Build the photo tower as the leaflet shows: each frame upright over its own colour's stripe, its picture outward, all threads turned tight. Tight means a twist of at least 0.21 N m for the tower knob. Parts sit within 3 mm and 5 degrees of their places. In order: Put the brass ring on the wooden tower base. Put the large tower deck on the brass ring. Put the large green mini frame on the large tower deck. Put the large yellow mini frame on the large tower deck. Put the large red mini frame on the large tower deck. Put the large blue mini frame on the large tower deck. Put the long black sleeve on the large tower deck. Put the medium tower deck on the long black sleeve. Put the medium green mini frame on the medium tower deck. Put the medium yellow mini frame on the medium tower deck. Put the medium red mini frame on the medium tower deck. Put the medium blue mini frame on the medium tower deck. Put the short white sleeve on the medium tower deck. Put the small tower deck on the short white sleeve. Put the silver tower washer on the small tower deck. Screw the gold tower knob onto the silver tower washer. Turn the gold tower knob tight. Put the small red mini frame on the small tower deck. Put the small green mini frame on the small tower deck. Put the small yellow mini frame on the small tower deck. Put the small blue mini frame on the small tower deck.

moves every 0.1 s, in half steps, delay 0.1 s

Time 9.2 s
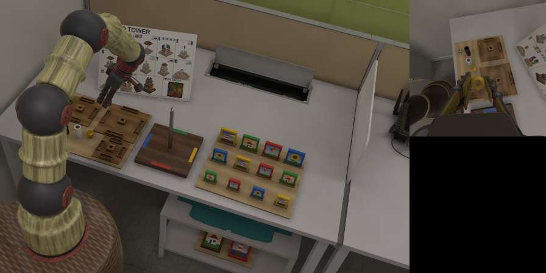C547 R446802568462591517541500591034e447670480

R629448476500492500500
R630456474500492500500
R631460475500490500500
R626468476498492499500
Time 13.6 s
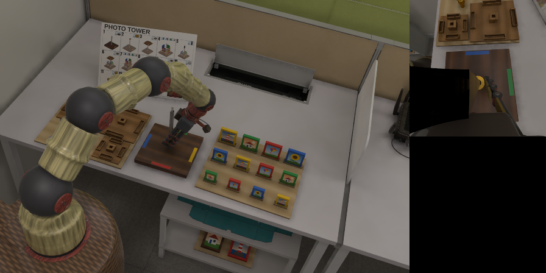C547 R501848561460591511529502596033e484711492

R498518499
hold
hold
R500496500
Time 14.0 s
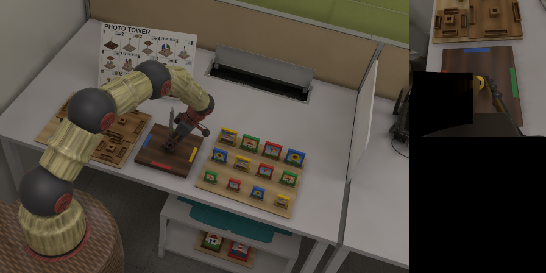C547 R501851561460591511529501596033e484714493

hold
hold
R498494499502500501516
hold
hold
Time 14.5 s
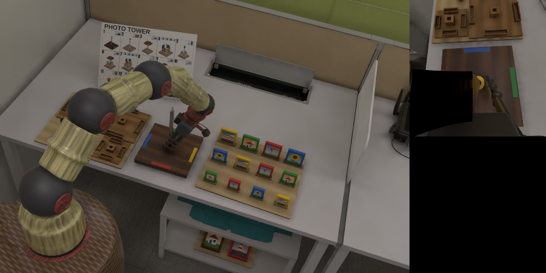C547 R501851561460591511529501596033e484714493

hold
R500496497
hold
hold
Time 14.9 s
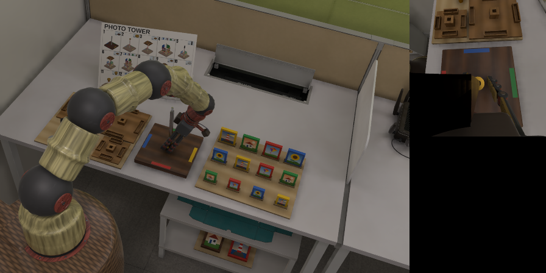C547 R501851561460591511529501596049e484714493

hold
R500472497
R500444497
R501406498
R498386496
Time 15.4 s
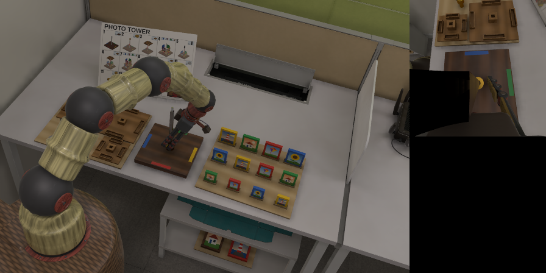C547 R501842561460591512529501596049e483706491

R501364498
R498358499
R500354500
R496356499
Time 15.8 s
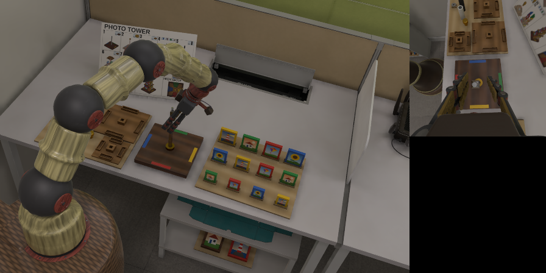C547 R501815561460591512530500595049e478688484

R479368497
R454394495497500500500
R419460499
R393526506498500499500
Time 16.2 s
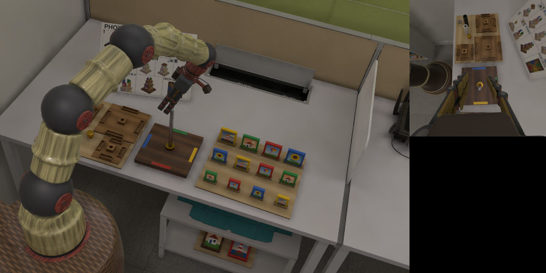C547 R493795561461591512530500595049e470675479

R379568518
R384574535
R395574549500500500500
R404576560501500498500
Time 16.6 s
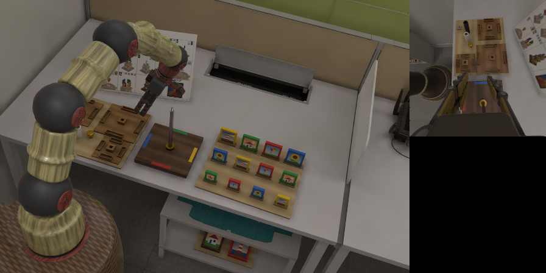C547 R469810568462592511530501595049e460680486

R416578573
R428582581501502498500
R444584584501502498500
R457578581
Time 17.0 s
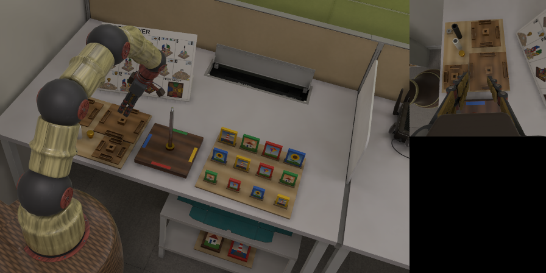C547 R454827584463592510530502595049e454695500

R471572565
R484564544
R493552520504502498500
R498538509
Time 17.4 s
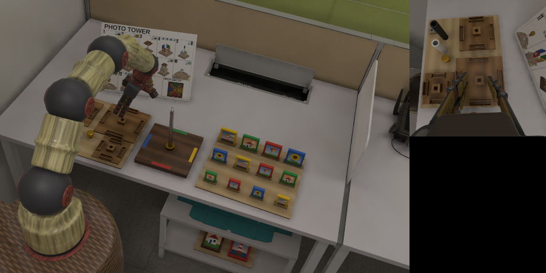C547 R450841595463592510530501595049e452709508

R500520500
hold
hold
hold
hold
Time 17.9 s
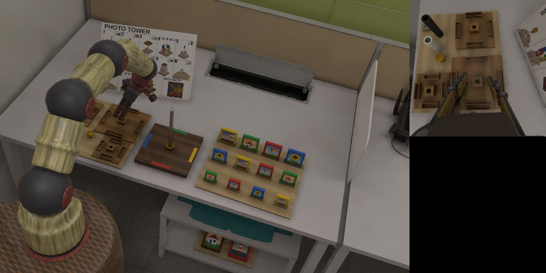C547 R450844595464593512531500595049e452711509

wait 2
R504514495500498500500
R505530494
R504540493
R501532498502500501500
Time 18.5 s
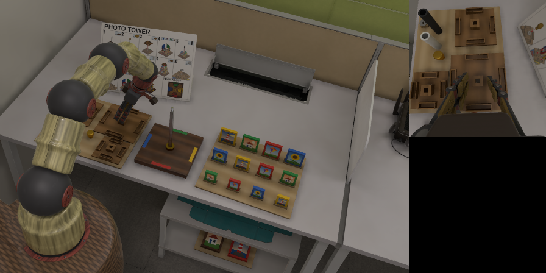C547 R450849595464593511530500595049e453716510

R500526497
R501518496
hold
R500498497
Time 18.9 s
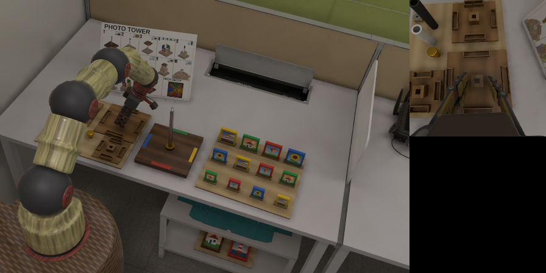C547 R451854594463592511530500595049e454719511

hold
R500496497500500500470
R500496497
hold
hold
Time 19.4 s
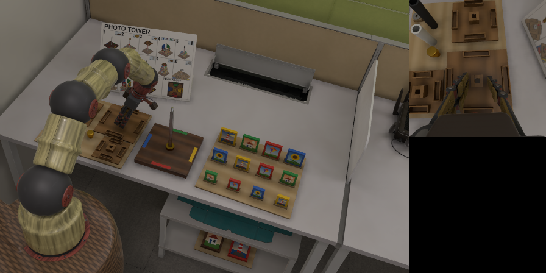C547 R450854594463592511530500595047e454719511

hold
hold
hold
hold
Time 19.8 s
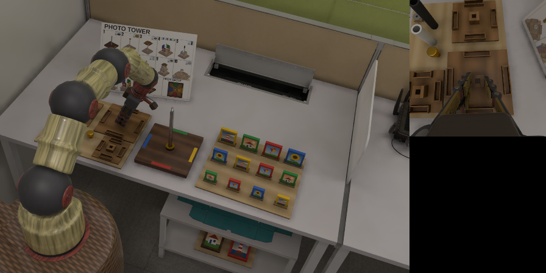C547 R450854594463592511530501595031e454719511

hold
hold
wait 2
R500474497
R503448497
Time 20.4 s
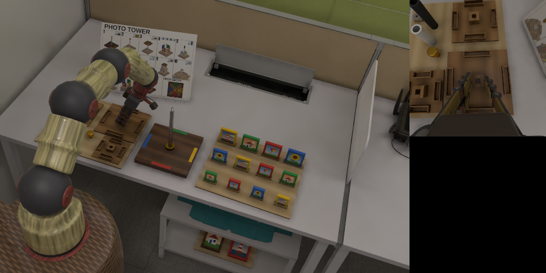C547 R450854594463592511530501595030e453719510

R511414493
R523396485
R541382480
R555378476
